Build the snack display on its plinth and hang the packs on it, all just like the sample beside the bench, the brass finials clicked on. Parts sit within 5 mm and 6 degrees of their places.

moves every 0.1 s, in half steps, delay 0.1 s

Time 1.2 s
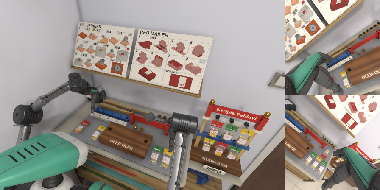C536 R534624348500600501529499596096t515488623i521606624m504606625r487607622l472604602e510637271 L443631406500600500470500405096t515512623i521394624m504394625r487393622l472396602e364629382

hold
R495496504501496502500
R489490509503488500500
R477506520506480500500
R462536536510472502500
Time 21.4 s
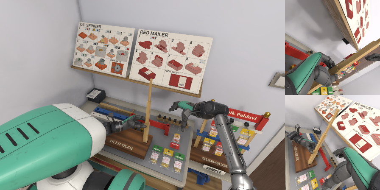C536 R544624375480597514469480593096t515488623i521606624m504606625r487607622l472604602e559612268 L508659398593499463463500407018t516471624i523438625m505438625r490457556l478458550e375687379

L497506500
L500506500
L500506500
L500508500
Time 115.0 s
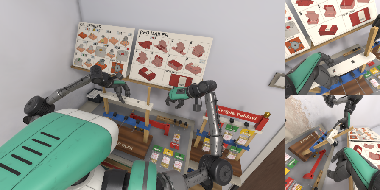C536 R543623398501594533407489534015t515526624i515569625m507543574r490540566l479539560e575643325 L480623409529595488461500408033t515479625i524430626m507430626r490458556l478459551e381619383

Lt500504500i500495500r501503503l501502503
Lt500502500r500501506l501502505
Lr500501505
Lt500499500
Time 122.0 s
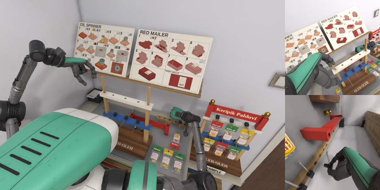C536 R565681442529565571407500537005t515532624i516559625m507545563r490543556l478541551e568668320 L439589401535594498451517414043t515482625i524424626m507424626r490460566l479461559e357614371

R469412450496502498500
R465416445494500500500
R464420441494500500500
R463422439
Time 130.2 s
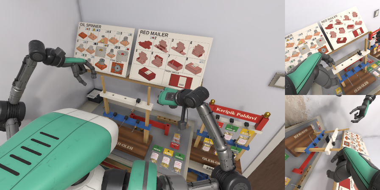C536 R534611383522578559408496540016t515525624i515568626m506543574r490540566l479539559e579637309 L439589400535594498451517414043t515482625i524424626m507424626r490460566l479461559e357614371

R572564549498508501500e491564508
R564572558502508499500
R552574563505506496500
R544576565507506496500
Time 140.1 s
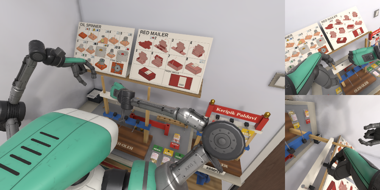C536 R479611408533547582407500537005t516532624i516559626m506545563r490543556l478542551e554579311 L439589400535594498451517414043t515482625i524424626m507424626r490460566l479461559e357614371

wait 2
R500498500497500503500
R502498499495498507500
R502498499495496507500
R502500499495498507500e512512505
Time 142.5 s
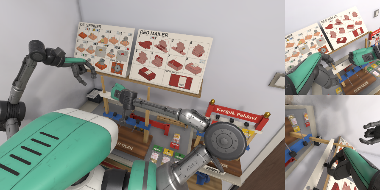C536 R479614407529551581407497535005t516532624i516559626m506545563r490543556l478542551e556582313 L439589400535594498451517414043t515482625i524424626m507424626r490460566l479461559e357614371

R500514500500498497500
R500508500
hold
hold
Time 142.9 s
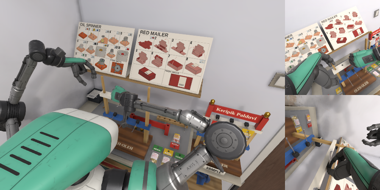C536 R479617407528551581406499534005t516532624i516559626m506545563r490543556l478542551e557582313 L439589401535594498451517414043t515482625i524424626m507424626r490460566l479461559e357614371

Rt502514496i502486495
R500500500t500505499i500495499
Rt500499500i500501500
Rt500499500i500501500
Rt500498500i500502500
Rt501498500i500502500
Rt500495500i499506500m500500502r500499501l500499501
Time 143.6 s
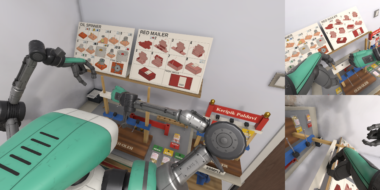C536 R479617407528551581406498534009t516529625i516562626m506545563r490543556l478542551e557582313 L439589400535594498451517414043t515482625i524424626m507424626r490460566l479461559e357614371

Rt499496500m500500504r500499502l500498504
Rt499499500m500499504r500498506l500499503
Rm500497505r500499504l501498503
Rm500498505r500499507l501499504
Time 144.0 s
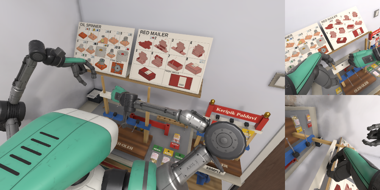C536 R479617407528551581406499534015t516526625i515567626m506544567r490541560l478540554e557582313 L439589401535594498451517414043t515482625i524424626m507424626r490460566l479461559e357614371

Rm500500503r500499505l501499504
Rm500500502r500499503
Rm500500502r500500502l500500502
Rm500500502r500500501
hold
Rm500501502
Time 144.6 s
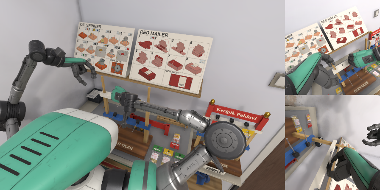C536 R479617407528551581406498534013t516527625i515568626m507542572r490540566l479539559e557582313 L439589401535594498451517414043t515482625i524424626m507424626r490460566l479461559e357614371

R499498496t500499500
R494488481 L502494496496496498500
R490476464 L505488490493492498500
R491466450498502501500 L515484484489484499500
R501462446497502503500 L526484478485478498500
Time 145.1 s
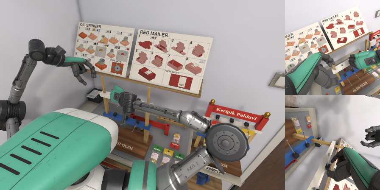C536 R477615404528551581406498534015t515526625i515568626m507543574r490540566l479539560e557581311 L440588400536593497454515412043t515482625i524424626m507424626r490460566l479461559e358612371

R539460450493504504500 L530484474482476497500
R577460454490508506500 L529484475485478498500
R596464458488508508500 L524488482489484499500e516468494
R602468464488506505500 L514494488492488499500e505476490
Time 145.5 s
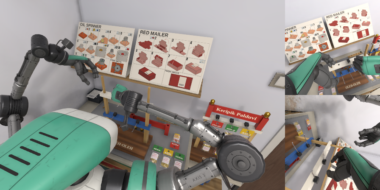C536 R485606392529555578407497537015t515526625i515568626m507543574r490540566l479539560e564588301 L445584394539592492469504405043t515482625i524424626m507424626r490460566l479461559e364606372

R603472469490506504500 L503496495e499488493
R604478473490508504500 L499498498
R608488477490506504500
R612498482491504502500
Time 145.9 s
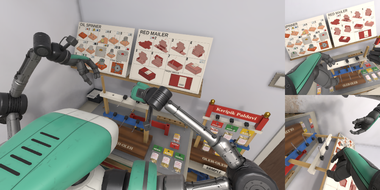C536 R507601385530562572409496541015t515526625i515568626m507543574r490540566l479539560e575606295 L447583393539591490474501403043t515482625i524424626m507424626r490460566l479461559e364603370

R613512492493504504500
R612522500493504504500
R607534510493502504500
R604546518494500505500
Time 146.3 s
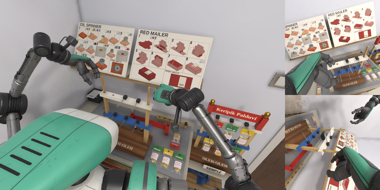C536 R531603382529567569410495543015t515526625i515568626m507543574r490540566l479539560e579625294 L447583393539591490474501403043t515482625i524424626m507424626r490460566l479461559e364603370

R596556525494498505500
R586558528494498505500e498552491 L500500500
R565550526494500505500
R541538520495500504500
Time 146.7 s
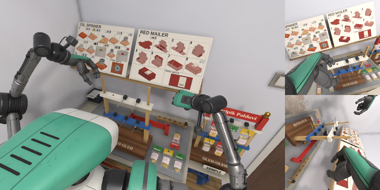C536 R551614387524571566409492541015t515526625i515568626m507543574r490540566l479539560e580640293 L447583393539591490474501403043t515482625i524424626m507424626r490460566l479461559e364603370

R519518513
hold
hold
hold
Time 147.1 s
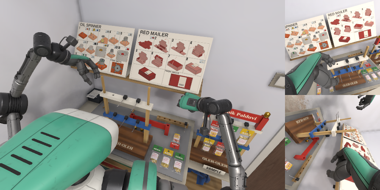C536 R557620390522572565409491541015t515526625i515568626m507543574r490540566l479539560e579643293 L447583393539591490474501403043t515482625i524424626m507424626r490460566l479461559e364603370

R500492497e500500503 L500494497e505500506
R500478497e498492507 L499478496e518494511
R499460496503500500500e498478510 L499460496e523482511
R499450496e498466510 L499452496e528474510
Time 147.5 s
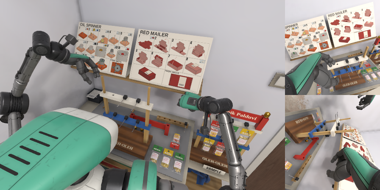C536 R557617389523572565409491541015t515526625i515568626m507543574r490540566l479539560e579642294 L447581393539591490474501403043t515482625i524424626m507424626r490460566l479461559e366602372

R500448497e498458510 L500450497e528470508
R501454502e498460510 L501454502e527472506
R501466504e496472514 L501466504e521478506
R501480504497500500500e492490518 L501482507e514488507
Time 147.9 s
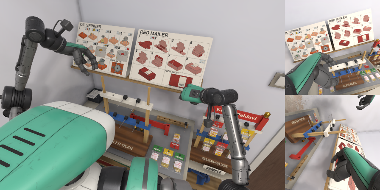C536 R557606389523572566409491541015t515526625i515568626m507543574r490540566l479539560e579634295 L447570392539591490474501403043t515482625i524424626m507424626r490460566l479461559e372596373

R500496503e493504517 Le511500506
R498502501
hold
hold
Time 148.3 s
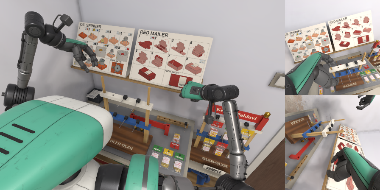C536 R557605389522573565409491541015t515526625i515568626m507543574r490540566l479539560e578633298 L447568393539591490474501403043t515482625i524424626m507424626r490460566l479461559e374595374

hold
B501504500
B503515499
B506528499
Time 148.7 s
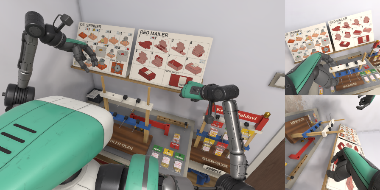C536 R557604389522573565409491541015t515526625i515568626m507543574r490540566l479539560e577633299 L447568393539592490474501403043t515482625i524424626m507424626r490460566l479461559e374595375

L484500506499500498500 B508536499
B508533499
B505520499
hold
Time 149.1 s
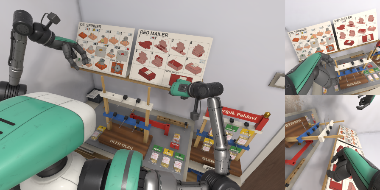C536 R543604394523573565409492541015t515526625i515568626m507543574r490540566l479539560e565633303 L433568398540591490474500403043t515482625i524424626m507424626r490460566l479461559e362595379

hold
hold
hold
L484502506
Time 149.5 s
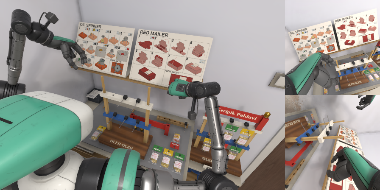C536 R545605394523573565410491542015t515526625i515568626m507543574r490540566l479539560e563633303 L435568397539592490474500404043t515482625i524424626m507424626r490460566l479461559e360595380

hold
hold
hold
hold
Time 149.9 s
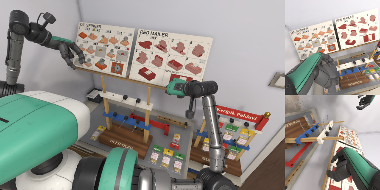C536 R542604395523573565409492541015t515526625i515568626m507543574r490540566l479539560e563633303 L432568399540591490474500403043t515482625i524424626m507424626r490460566l479461559e360595380

R503502500
R506514510
R514534522500500497500t500499500i500501500
R529558533
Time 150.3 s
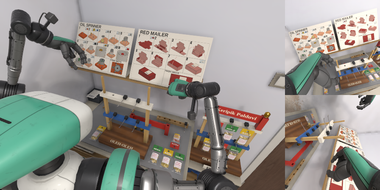C536 R544606395523573565409491541015t515526625i515568626m507543574r490540566l479539560e563634303 L433568398539591490474500404043t515482625i524424626m507424626r490460566l479461559e360595380

R540578540503498497500
R540590540507496499500
R537594537511496498500
R533594532514496495500
